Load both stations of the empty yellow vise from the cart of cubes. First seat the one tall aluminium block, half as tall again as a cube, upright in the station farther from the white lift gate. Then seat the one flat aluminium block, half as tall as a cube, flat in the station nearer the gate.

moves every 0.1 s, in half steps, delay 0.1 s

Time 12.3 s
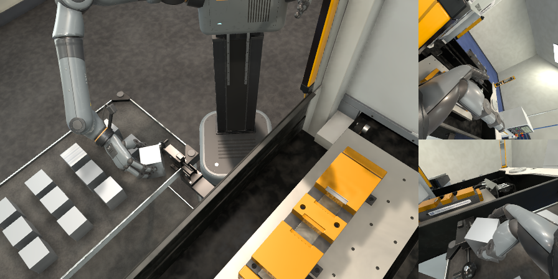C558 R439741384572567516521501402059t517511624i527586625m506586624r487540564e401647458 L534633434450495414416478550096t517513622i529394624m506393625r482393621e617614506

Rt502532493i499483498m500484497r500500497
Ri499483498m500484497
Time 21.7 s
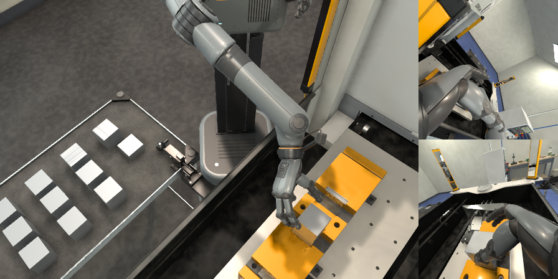C558 R545714334549565443424501435082t517498624i528596625m506596625r487541567e480641427 L534633434450495414416478550096t517513622i529394624m506393625r482393621e617614506

R409498558503536505500
R411506558503536505500
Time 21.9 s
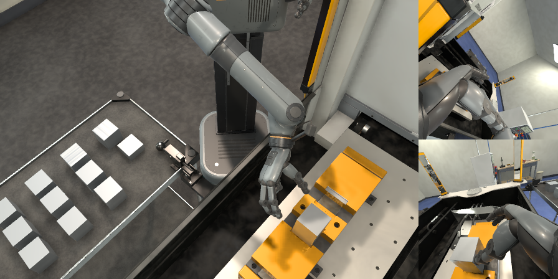C558 R535713340541566437416501446084t516496624i528597625m506597625r487541567e477635429 L534633434450495414416478550096t517513622i529394624m506393625r482393621e617614506

R411508558506536503500
R411508560506536503500e478470511
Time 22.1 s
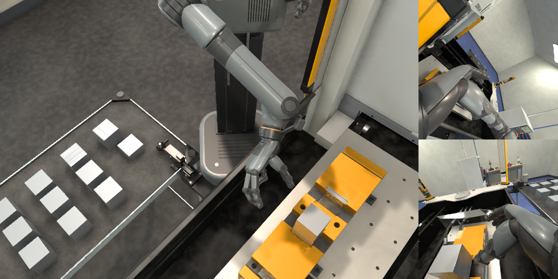C558 R525714346532567433410501457084t517496624i528597625m506597625r487541567e474632430 L534633434450495414416478550096t517513622i529394624m506393625r482393621e617614506

R410506562504536503500
R410508562504536503500
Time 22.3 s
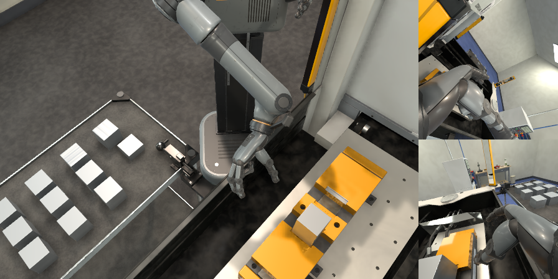C558 R515715352523568431405501469084t517496624i528597625m506597625r487541567e472629431 L534633434450495414416478550096t517513622i529394624m506393625r482393621e617614506

R410510562504534503500
R412512562504534503500
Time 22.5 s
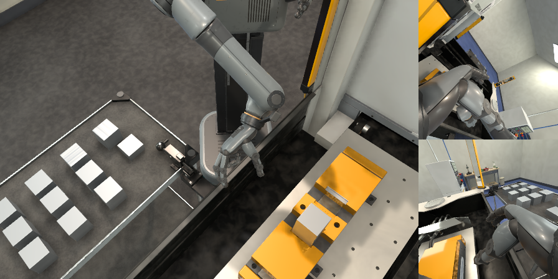C558 R505715359514569429402501481084t517496624i528597625m506597625r487541567e468626432 L534633434450495414416478550096t517513622i529394624m506393625r482393621e617614506

R412512562504534503500
R412514562504534501500
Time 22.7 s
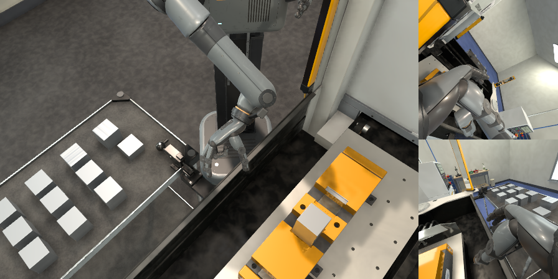C558 R496717365505570429400501493084t517496624i528597625m506597625r487541567e465625433 L534633434450495414416478550096t517513622i529394624m506393625r482393621e617614506

R412514562504534501500
R414514565504534501500
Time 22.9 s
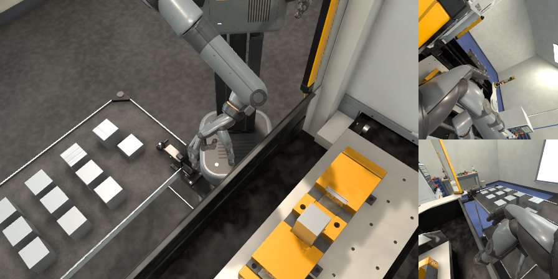C558 R486718372497571429400501505084t517496624i528597625m506597625r487541567e461624433 L534633434450495414416478550096t517513622i529394624m506393625r482393621e617614506

R414516565504532501500e447506503
R414516563504532501500e441510502
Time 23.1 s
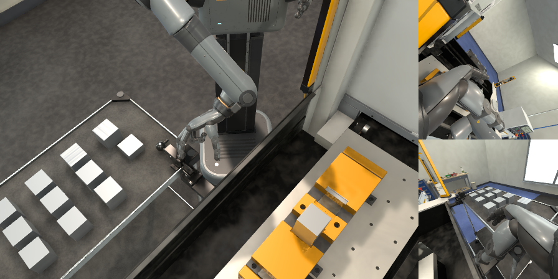C558 R477719378489571431402501517084t517496624i528597625m506597625r487541567e455624434 L534633434450495414416478550096t517513622i529394624m506393625r482393621e617614506

R414518565504532501500e433516503
R416518565504532501500e428520506
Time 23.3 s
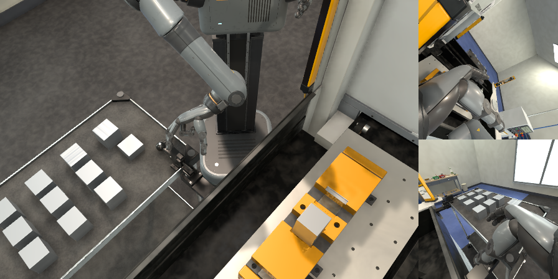C558 R467721385481572433404501528084t517496624i528597625m506597625r487541567e448625434 L534633434450495414416478550096t517513622i529394624m506393625r482393621e617614506

R416518565504532501500e430520510
R418518563504530501500e425524516
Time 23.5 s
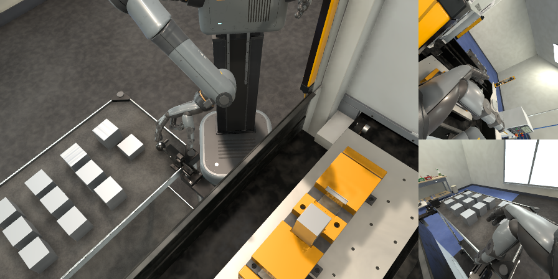C558 R458723392474573437408501539084t517496624i528597625m506597625r487541567e440627435 L534633434450495414416478550096t517513622i529394624m506393625r482393621e617614506

R418518563504530501500e426522522
R418518563502530498500e436520527
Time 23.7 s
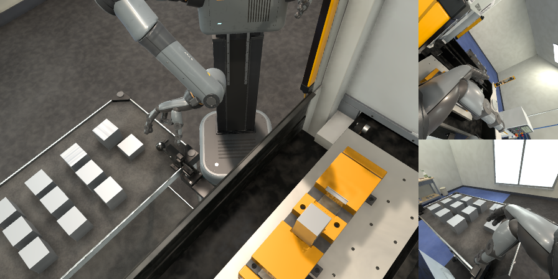C558 R448725399467574441413500549084t517496624i528597625m506597625r487541567e432630437 L534633434450495414416478550096t517513622i529394624m506393625r482393621e617614506

R421520561502530498500e429526532
R428530552502526500500e438534525
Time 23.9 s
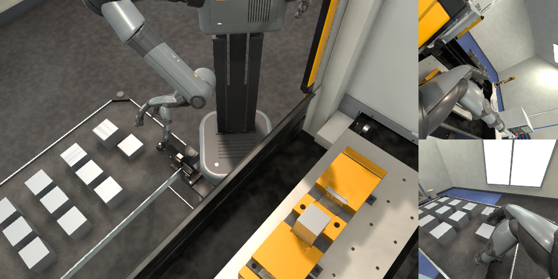C558 R439727406461575446419501559084t517496624i528597625m506597625r487541567e424632441 L534633434450495414416478550096t517513622i529394624m506393625r482393621e617614506

R440542538502520500500e451538517
R463542519502512500500e469540506
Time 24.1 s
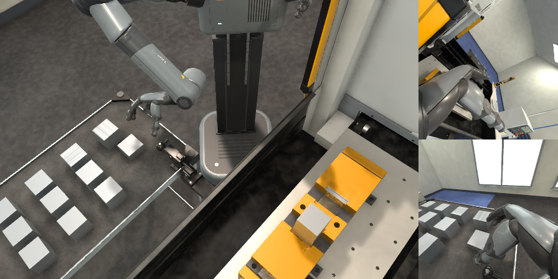C558 R431731411457575450425500566084t517496624i528597625m506597625r487541567e419636443 L534633434450495414416478550096t517513622i529394623m506393625r482393621e617614506

R485534504e486530496
R496518497
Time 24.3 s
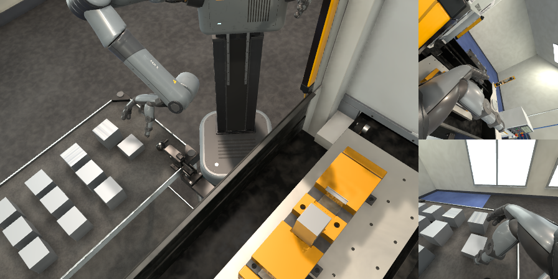C558 R428736413455576452427500568084t517496624i528597625m506597625r487541567e417640442 L534633434450495414416478550096t517513622i529394624m506393625r482393621e617614506

hold
hold
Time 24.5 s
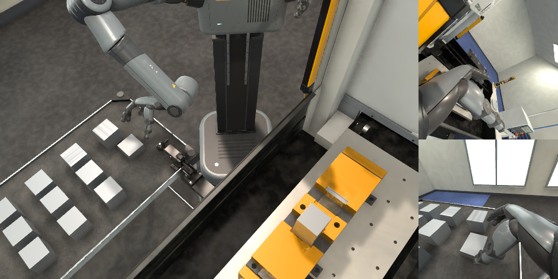C558 R427737412455575452427500568084t517496624i528597625m506597625r487541567e417641442 L534633434450495414416478550096t517513622i529394623m506393625r482393621e617614506

hold
R498512498t500502500i500497500m500498500
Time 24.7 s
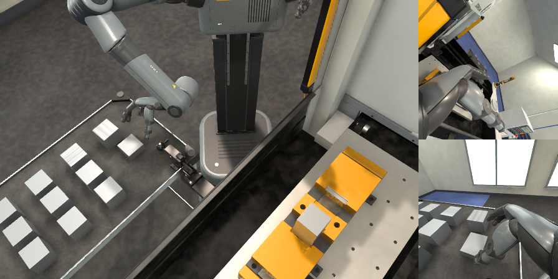C558 R428737412455575452427500568084t517496624i528597625m506597625r487541567e417641442 L534633434450495414416478550096t517513622i529394623m506393625r482393621e617614506

R495524493500500498500t500504500i500495500m500496500
R494538487m500496500
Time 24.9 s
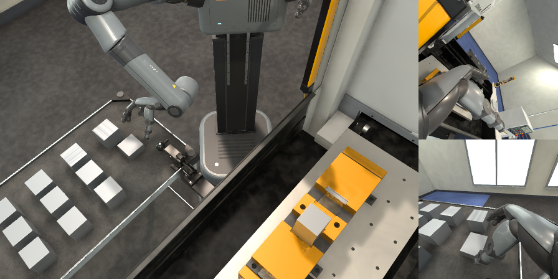C558 R427739412455575452427500568082t517498624i528595625m506596625r487541567e418642441 L534633434450495414416478550096t517513622i529394624m506393625r482393621e617614506

R490548482501500496500i500498500m500499500e491540491
R486546482t500511501i500494501m500495500r500500498e489542494
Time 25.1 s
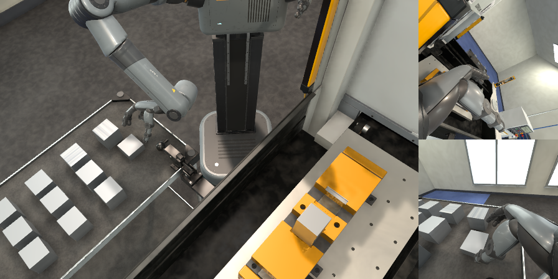C558 R426743410456576452427500568076t517500624i528592625m506593625r487541567e417646440 L534633434450495414416478550096t517513622i529394624m506393625r482393621e617614506

R482538483t500503500i500497500m500496500r500499500
R486526486t500499500i500499500m500499500
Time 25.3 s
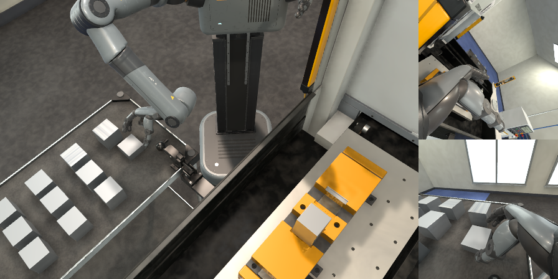C558 R425748408456577453427501569069t517505624i527590625m506591625r487541566e417649439 L534633434450495414416478550096t517513622i529394624m506393625r482393621e617614506

R490518488t500505500i500496500m500497500r500500499
Rt500499500i500500499m500499500r500501500
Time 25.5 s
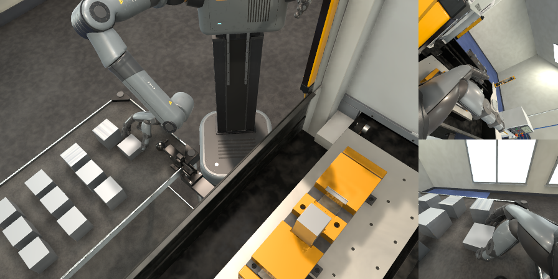C558 R423751407456577453427501568070t517504624i527589625m506591625r487540567e417651438 L534633434450495414416478550096t517513622i529394623m506393625r482393621e617614506

Rt500503500i500498500m500497500
Rt501511499i500495500m500493499r500500498
